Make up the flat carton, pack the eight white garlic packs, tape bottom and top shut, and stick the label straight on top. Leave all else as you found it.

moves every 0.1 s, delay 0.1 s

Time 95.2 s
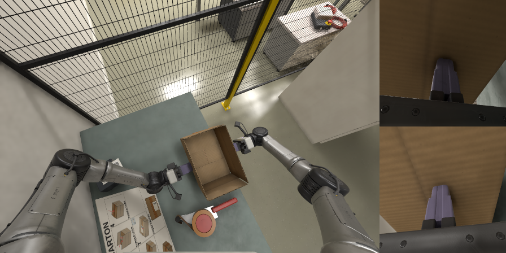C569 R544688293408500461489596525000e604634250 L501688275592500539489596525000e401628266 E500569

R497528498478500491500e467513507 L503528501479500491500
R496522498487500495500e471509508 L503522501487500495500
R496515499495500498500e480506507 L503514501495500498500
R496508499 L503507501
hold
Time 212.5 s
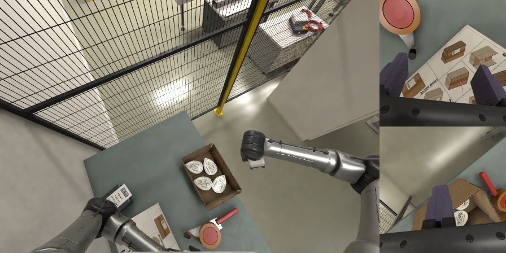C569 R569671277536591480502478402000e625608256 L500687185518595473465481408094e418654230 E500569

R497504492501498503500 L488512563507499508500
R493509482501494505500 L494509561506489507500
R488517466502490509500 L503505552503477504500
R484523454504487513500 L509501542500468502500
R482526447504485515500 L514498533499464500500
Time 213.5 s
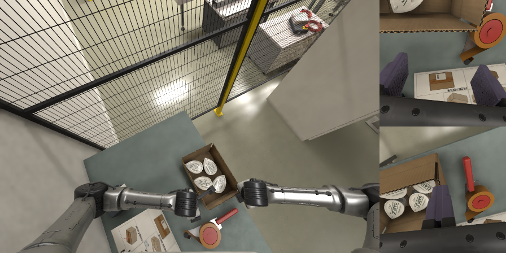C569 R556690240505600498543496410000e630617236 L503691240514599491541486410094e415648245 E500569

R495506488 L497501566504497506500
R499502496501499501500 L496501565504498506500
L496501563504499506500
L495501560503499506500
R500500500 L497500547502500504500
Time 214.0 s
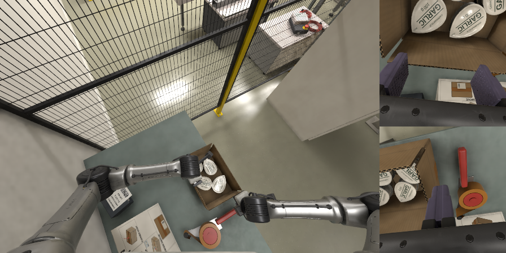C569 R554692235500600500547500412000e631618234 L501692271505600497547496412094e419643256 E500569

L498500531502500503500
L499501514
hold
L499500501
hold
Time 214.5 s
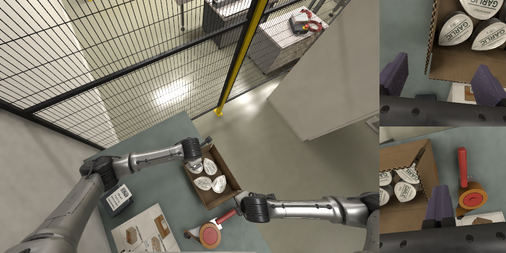C569 R554692235500600500547500412000e631618234 L500692285500600500547500412094e422640262 E500569

L500500500
hold
hold
L500500499
hold
L500500499
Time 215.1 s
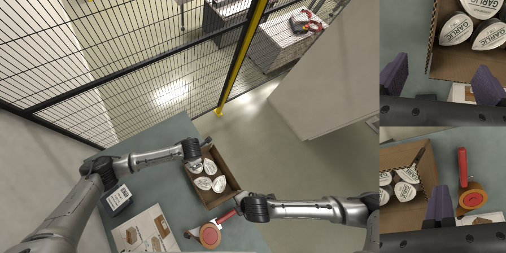C569 R554692235500600500547500412000e631618234 L500692285500600500547500412094e422640262 E500569

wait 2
R503504500500499500500 L501506499500499500500
R506509500500498500500 L501513499500498500500
R506520500 L502516498
R502528500 L501516499500499500500
R500526500 L500516499
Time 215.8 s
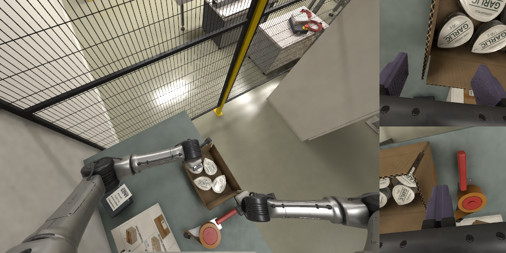C569 R556696235500600500549500413000e631618233 L500696284500600500549500413094e423641261 E500569

R499518501 L500516499e503502499
R496509508 L504510494
R490503517 L508504488
R486502525 L511501481
R485505528e485506521 L512502479
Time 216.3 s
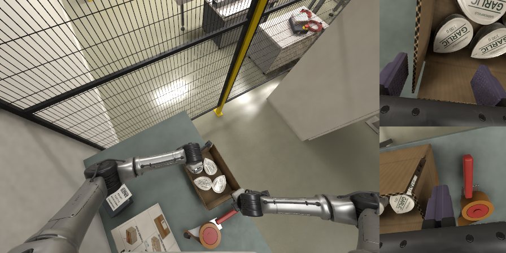C569 R554704238500600500549500413000e627622235 L502702282500600500549500413094e425642259 E500569

R484511529 L511505478
R484517528 L512507478
R486524523 L512510478
R488528518 L513513478
R491527512 L511516481
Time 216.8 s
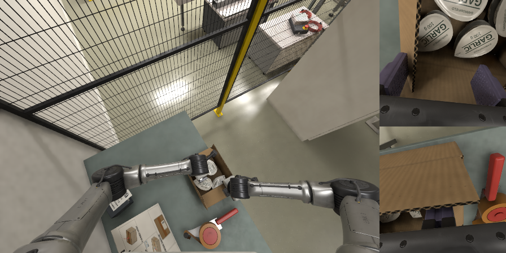C569 R547711252501600500549500413000e618627244 L508705271500600501549501413094e429646255 E500569

R494523507 L510518482
R497514503 L509518484
L508518485
R499502500 L506518488
L504517491
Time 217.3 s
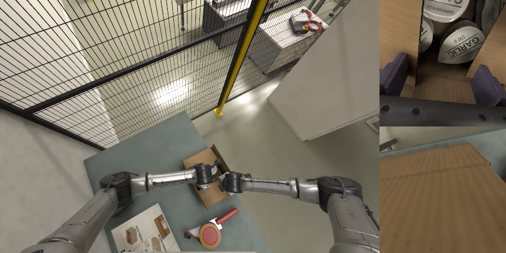C569 R545720255500600500549500413000e613631245 L513714263500600501549501413094e435650248 E500569

L503514493
R500499500 L503511494
R500490500 L501507497
R500478500
R500460499
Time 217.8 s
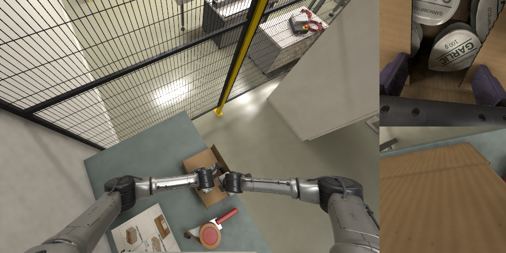C569 R544719256500600500549500413000e614630245 L514720260500600500549501413094e437651247 E500569

R500446501499500501500
R499442508498500503500
R498448519496500506500
R496468536492500513500
R494489553489500519500
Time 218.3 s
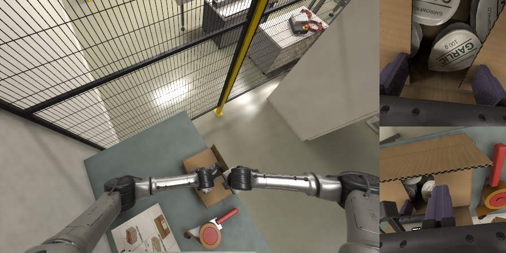C569 R544694259496600498549500413000e622620248 L514720260500600500549500413094e437651246 E500569

R494500561488500521500
R494502558489500520500
R495507540493500514500
R497513519497501508500
R496517503
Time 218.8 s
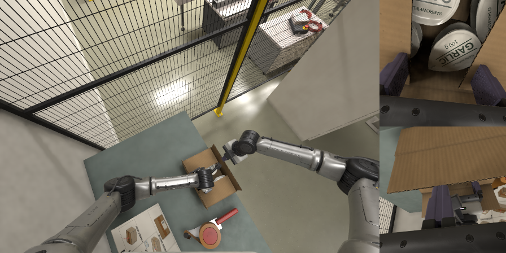C569 R541692286465592480549500413000e620615257 L514720260500600500549500413094e437651246 E500569

R493517496e491508503
R484512491
R478510487
R473515484
R475519484
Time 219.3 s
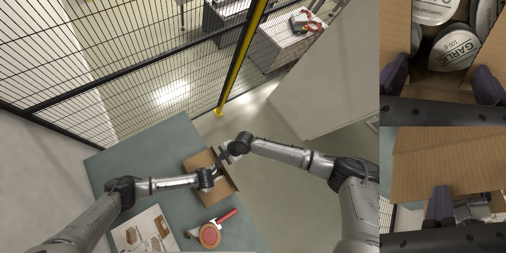C569 R534698283462590480549501413000e614620258 L514720260500600500549500413094e437651246 E500569

R478524486500500499500
R482527488
R487530490
R492531493
R499529497
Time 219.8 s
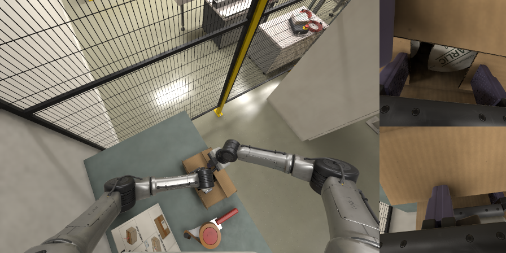C569 R524709278462590479549501413000e605628258 L514720260500600500549500413094e437651246 E500569

R504524499
R505515500
hold
hold
R503503499
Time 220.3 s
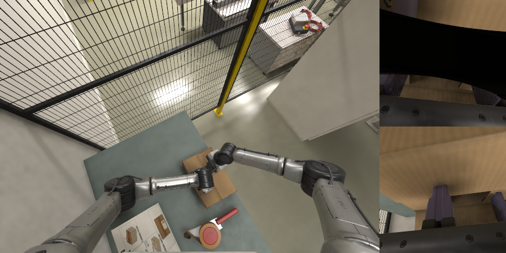C569 R524716278462590480549501413000e603631257 L514720260500600500549500413094e437651246 E500569

hold
hold
hold
L501490500500500500460
L501478500500500500460
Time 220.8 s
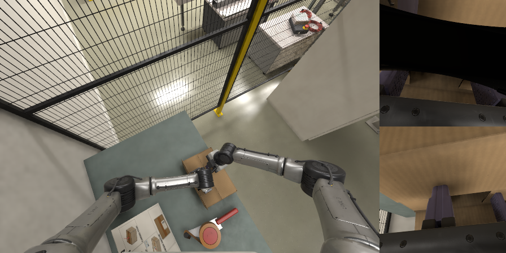C569 R524716278462590480549501413000e603631257 L514720260500600500549500413094e436651247 E500569

L501459500500500500460e491494512
L501447499500500499500
L500442492502500496460
L500449480505500491460
L500469461510500483460
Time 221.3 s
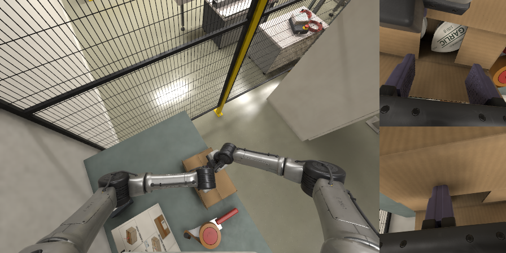C569 R524716278462590480549501413000e603631257 L514699259502600502549500413071e432649251 E500569

L500490448513500477460
L499503450511500478460
L500508464509500483460e474505470
L501513482505500491463
L502516494
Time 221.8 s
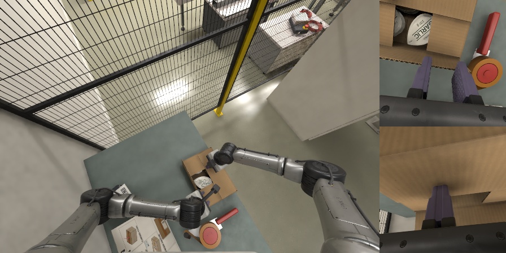C569 R524716278463590480549501413000e603631257 L514692239534592519549500413028e417652236 E500569

L510514504
L518511510
L522511514498500503500
L522514515497500507500
L521517515495500510500
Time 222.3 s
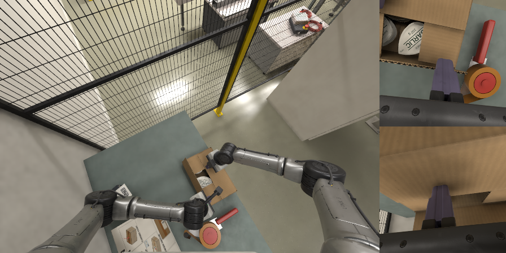C569 R524716278463591480549501413000e603631257 L521698240535592519549499413000e425654237 E500569

L519520514494500512500
L516523513493500513500
L514525512493500514500
R501502499 L511527510494499514500
L508527508494499513500e534495506
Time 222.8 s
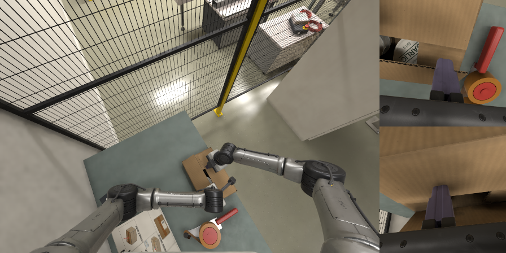C569 R524716278463591480549501413000e603631257 L531706246518598509548499413000e441654240 E500569

L505525505495500510500
L502522504496500507500
L501519502497500505500
L500515501498500504500
L499509501
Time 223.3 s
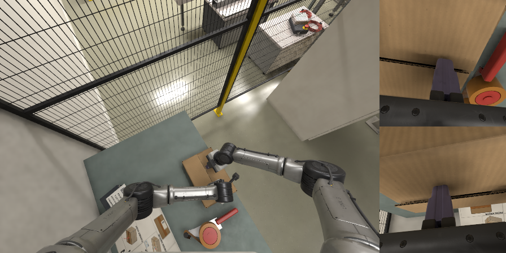C569 R524717278463591480549501413000e603631257 L534718248502600501549499413000e454652241 E500569

L499505501500500501500
hold
hold
R507492503500500500540
R516485505500499499540
R534483499504496494540
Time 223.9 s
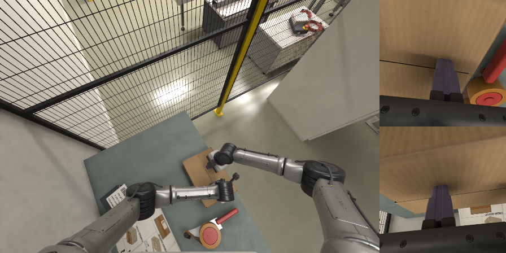C569 R525716278463591479549500413000e604630257 L534719248500600500549500413000e455652241 E500569

R548488485508491488540
R558496472512488483540
R559502465514486481539
R557505459514486480500
R553505457513487480500
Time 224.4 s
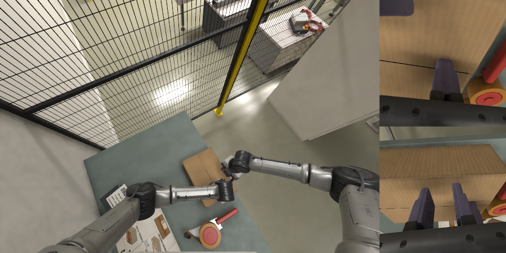C569 R549711269486599490562501422034e619621250 L534719248500600500549500413000e455652241 E500569

R540503449511492483500
R524501442509498488500e512503471
R500498438504505495500
R479496440500511501500
R464496442498515506500
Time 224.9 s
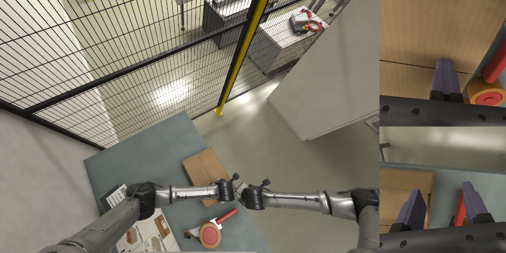C569 R564712239511599507567497426055e627623233 L534719248500600500549500413000e455652241 E500569

R459499445497516508500
R458511452496513507500
R460523460497510506500
R469527473498506504500
R481523485
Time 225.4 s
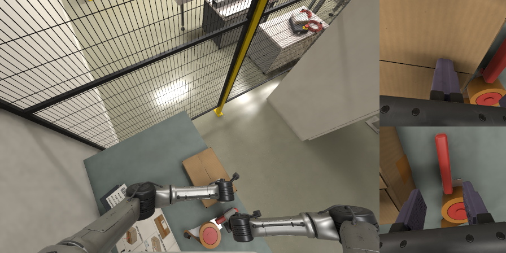C569 R545716215501600501550500413055e618635223 L534719248500600500549500413000e455652241 E500569

R492514496
hold
hold
hold
R501508501
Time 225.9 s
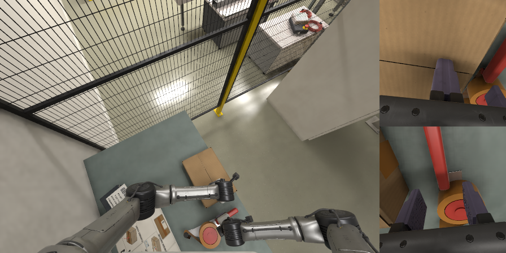C569 R540722211500600500548500412055e613640221 L534719248500600500549500413000e455652241 E500569

R500517501
R500527501
R500531501e486509501
R501533501e485510501
R501531501e485510500
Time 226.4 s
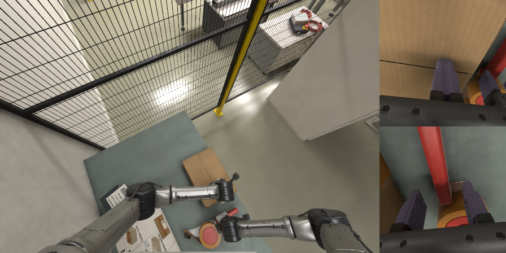C569 R540734212500600500548500412055e609643221 L534719248500600500549500413000e455652241 E500569

R501525500500501500500e488508498
R500517499e491505499
R500508500
hold
hold
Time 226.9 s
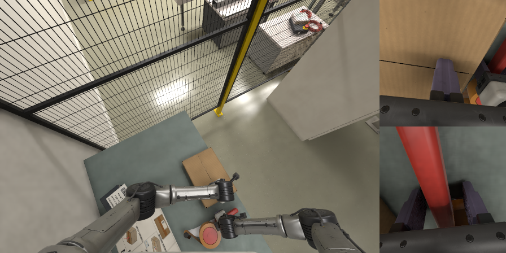C569 R540743212500600500547500412055e603646221 L534719248500600500549500413000e455652241 E500569

hold
R500500500500500500460
R500500500500500500460
R500500500500500500460
hold
R500500500500500500460
R500500500500500500461
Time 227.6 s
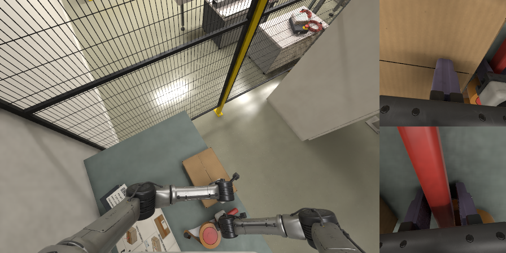C569 R540743212500600500547500412034e603646221 L534719248500600500549500413000e455652241 E500569

hold
hold
R500498500
R501490500
R504479501
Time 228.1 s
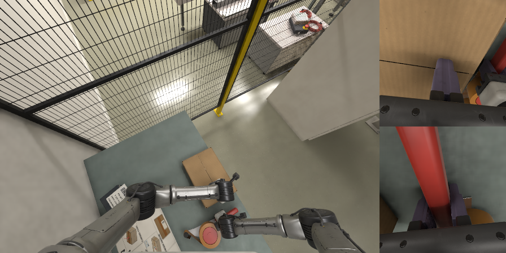C569 R540742212500600500547500412022e604646220 L534719248500600500549500413000e455652241 E500569

R517468506499501504500
R533462511498502508500
R548465516497504511500
R553471518497504512500
R556475519497505513500
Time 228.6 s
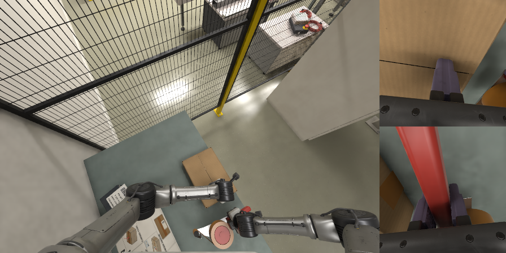C569 R555727217489599498544503410022e621633222 L534719248500600500549500413000e455652241 E500569

R556475519498505513500
R556476521498505512500
R554476522498505512500
R546480525499507510500
R538483527499509507500
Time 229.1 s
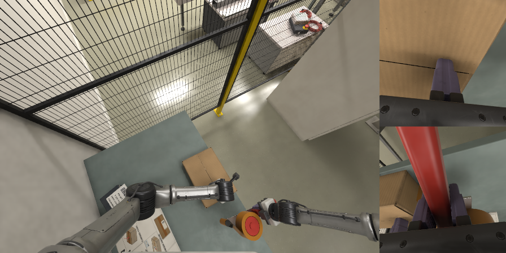C569 R583714227468595497534508406022e641605222 L534719248500600500549500413000e455652241 E500569

R531486528499510505500
R529489533500511504500
R525491536501513503500
R522492542501516501500
R517494548501519498500e500496504
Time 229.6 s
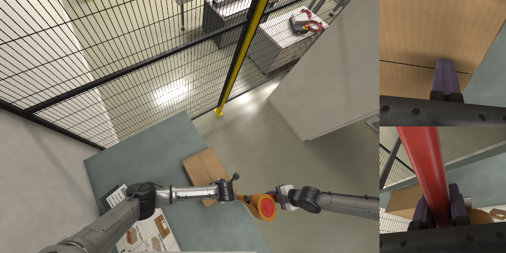C569 R599709244461592505513511401022e644591231 L534719248500600500549500413000e455652241 E500569

R512497554502521497500e501507490
R506499550502521496500e500513487
R502500549503520495500e496518495
R499501548502521494500
R499502554503524493500
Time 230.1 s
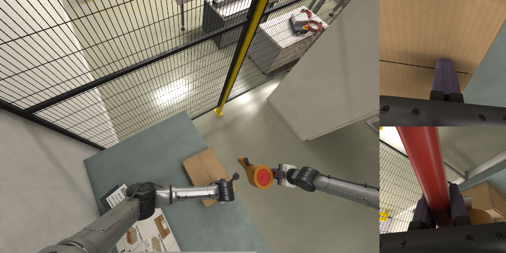C569 R604708273476595522474516405022e643595230 L534719248500600500549500413000e455652241 E500569

R497503562503526492500
R494504565503529491500
R489504563501531491500
R478504550498533493500
R466503537494534495500
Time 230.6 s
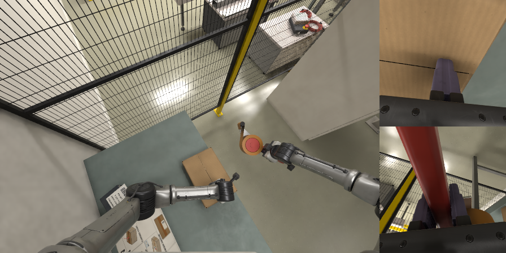C569 R601711301504596528437524426022e635608238 L534719248500600500549500413000e455652241 E500569

R456502523491535498500e462527534
R449499515488534500500e461523533
R445493507485533503500e463518529
R442487501483531506500e465515525
R441482497481530509500e468511521
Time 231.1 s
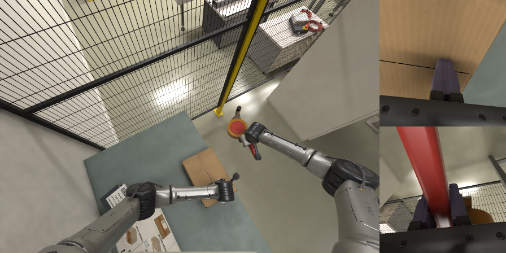C569 R574710310514599495403513477022e612623258 L534719248500600500549500413000e455652241 E500569

R439479495479529511500e469511518
R439475495479528512500e471510516
R439472495478527513500e472509513
R441469496477525515500e474508510
R443466497477523517500e475509507
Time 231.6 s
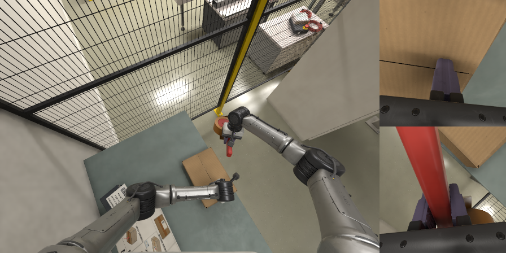C569 R546699307486590459403494522022e599627265 L534719248500600500549500413000e455652241 E500569

R446463498477521518500e478509504
R448461499476520519500e479509502
R450459500476519521500e480511499
R452457501476519522500e481513495
R453456501476519523500e481514492
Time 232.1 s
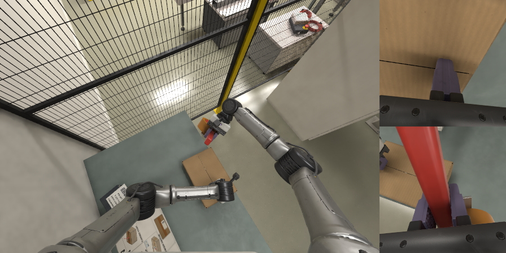C569 R515677306437548439425483564022e584633266 L534719248500600500549500413000e455652241 E500569

R454458502476518522500
R456467502476517521500
R461483503477516517500
R476515501482511509500
R491542499488505501500
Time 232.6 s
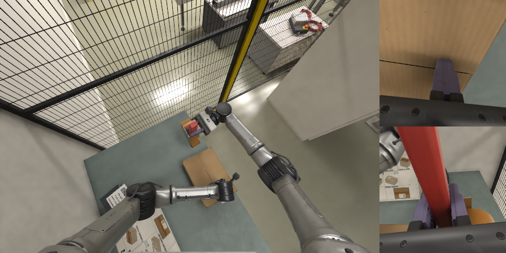C569 R496664308413502450450492586022e574640262 L534719248500600500549500413000e455652241 E500569

R502546494493501497500
R505531491496500497500
R506516489
R506505489500500499500
R505494492502500500500
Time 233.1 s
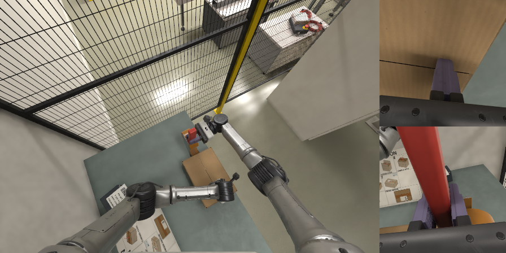C569 R497681304412499452452502588022e566643260 L534719248500600500549500413000e455652241 E500569

R505487494501500500500
R504482494500499500500
R504482494501499501500
R504482493502499501500
R504482493502500502500
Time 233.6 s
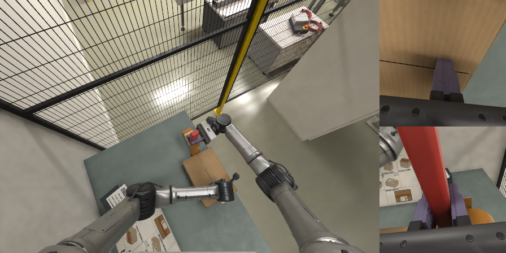C569 R499673301412500452452496588022e573645255 L534719248500600500549500413000e455652241 E500569

R505483492503500502500e517501492
R506485490504500502500
R508489488505500503500
R508494485
R509499484
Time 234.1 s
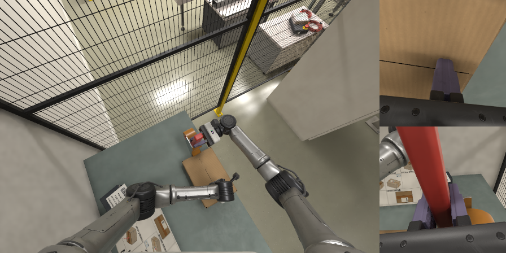C569 R502666295412500452452488587022e583646248 L534719248500600500549500413000e455652241 E500569

R509501485500500500500
R509502485498500499500
R508501486496500498500
R505500491497500498500
hold
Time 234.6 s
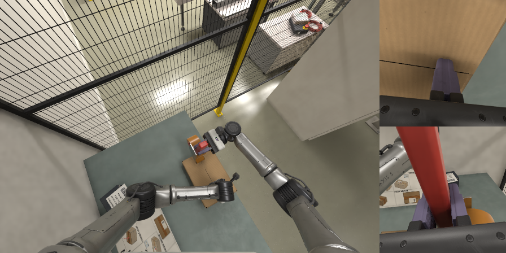C569 R506667288412500452452493588022e588647243 L534719248500600500549500413000e455652241 E500569

hold
hold
R503500496 L493496498
R506500490500500500500 L486489494502500498500
R508501484499500500500 L473488486507500487500
R510501480 L463491484513501477500
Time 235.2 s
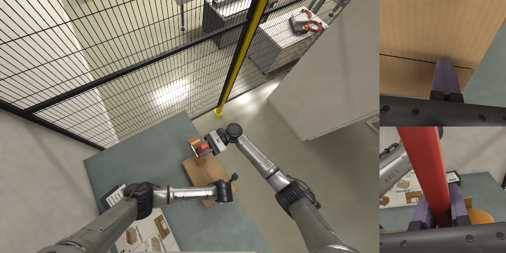C569 R507667286412500452452493588022e590647240 L531717247501600501549500413000e451653241 E500569

R510502479499500500500 L456495502512501477500
R511502479 L461497526509501483500e438490506
R513502480499499499500 L473500542505500490500e462487517
R513503478 L482505539502500496500
R513503476501500500500 L491509523
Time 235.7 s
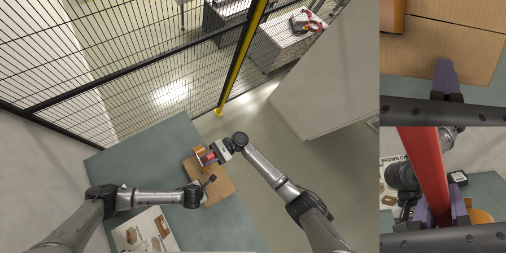C569 R512667275412500452452495588022e598647232 L513714253531593517548500412000e420651241 E500569

R514502475502500501500 L496511509
R515503472504500502500 L499508500
R517503471506500503500 L500504499
R517503470507500504500
R517503469507500504500
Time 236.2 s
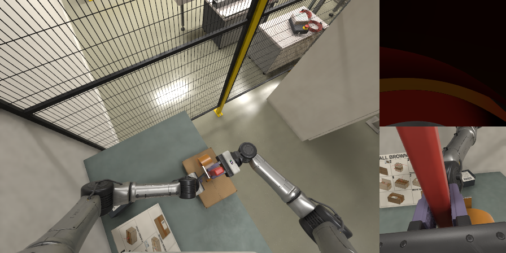C569 R520667261412500452453488587022e608644218 L511717259532593517548500412000e418650243 E500569

R517503469506500504500
R517503469506499503500
R516503470506499503500
R516504471506500503500
R516505471506500503500
